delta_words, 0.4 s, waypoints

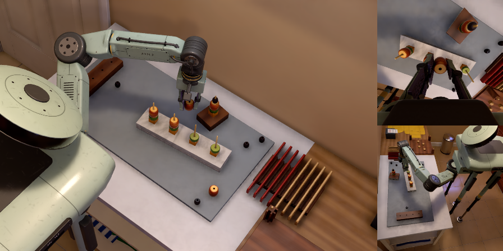R 86 1467 1093, 0 100 0, 98 0 -19, 28. Base. Camera 1649, 5 82 56, 100 -6 0

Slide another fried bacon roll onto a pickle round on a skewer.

R right 25 up 19 near 51 tipaway 0 close 2 B500500500
